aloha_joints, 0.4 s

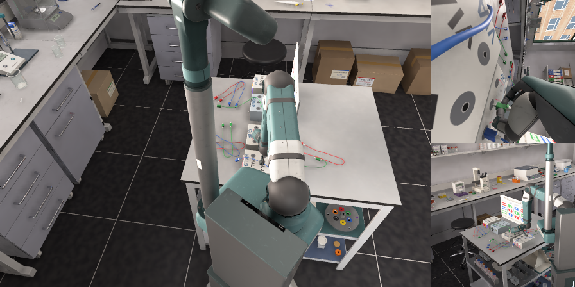R joints -40 66 113 -57 -59, 498 337 58, 73 -6 -68, 12 99 4, 2, tips 19 34 107, 18 56 108, 7 45 62. Torso joints 822. Base. Camera -366 -159 1173, 46 45 -76, 66 -75 -5
[-0.695, 1.150, 1.972, -1.002, -1.028, 0.02, 0.019, 0.034, 0.107, 0.018, 0.056, 0.108, 0.007, 0.045, 0.062, 0.822, 0.000, 0.000, 0.000]

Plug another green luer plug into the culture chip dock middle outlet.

[-0.697, 1.159, 1.975, -1.012, -1.027, 0.00, 0.020, 0.052, 0.096, 0.023, 0.040, 0.097, 0.007, 0.044, 0.063, 0.822, 0.000, 0.000, 0.000]
